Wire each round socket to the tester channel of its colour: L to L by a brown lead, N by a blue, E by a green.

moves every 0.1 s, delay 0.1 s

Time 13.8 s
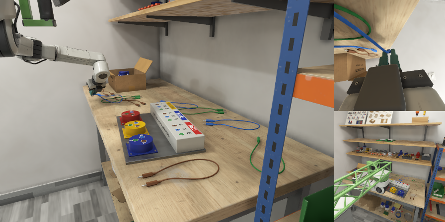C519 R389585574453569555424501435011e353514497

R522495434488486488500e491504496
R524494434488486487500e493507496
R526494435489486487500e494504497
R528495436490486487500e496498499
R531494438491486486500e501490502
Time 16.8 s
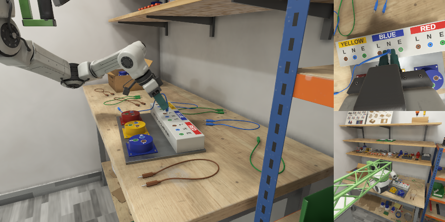C519 R499570461551585514527500404011e398542491

R500508500
R500507500
R500506500
R500504500
hold
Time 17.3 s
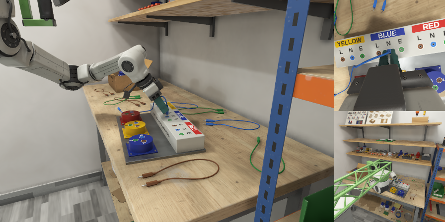C519 R499574462551585515527500404011e397544490

hold
R500506500
R500511500e498502499
R500510500
R500508500
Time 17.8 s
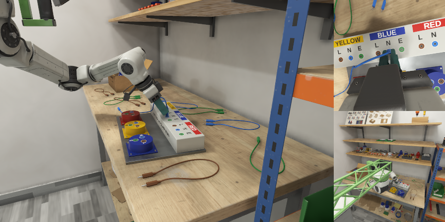C519 R499576462552584515527500404011e396545490

R500507500
hold
hold
R500506500
R500508500
hold
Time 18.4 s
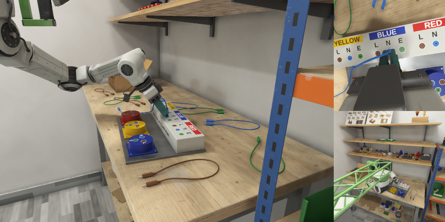C519 R499576462552584515527500404011e396545489

hold
R500503500
R500499500
R500498500
hold
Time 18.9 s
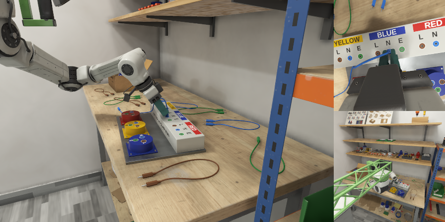C519 R499576462551585514527500404011e396545490

hold
R499498500500500500510
R499498500500500500508
hold
hold
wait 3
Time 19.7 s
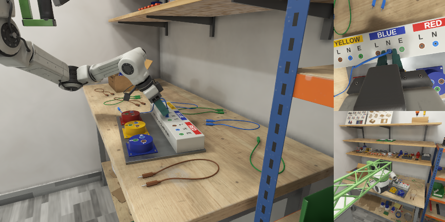C519 R499576462551585514527500404019e397545490

hold
R500501500
Re500498499
Re498495498
Re497493497
Re496492496
Re496491495
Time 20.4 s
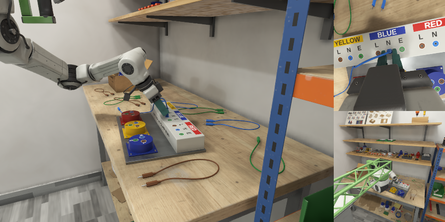C519 R499576462551585514527500404019e396543489

Re496490495
Re496490495
R500500500e497491495
Re498493496
R500499500
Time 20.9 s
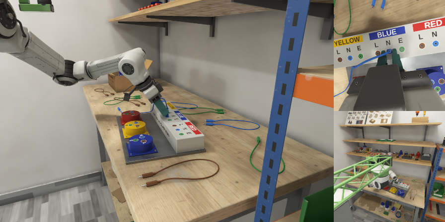C519 R499576462551585514527500404019e394538487

hold
hold
R497494499
R493487498500500500505
R491476497
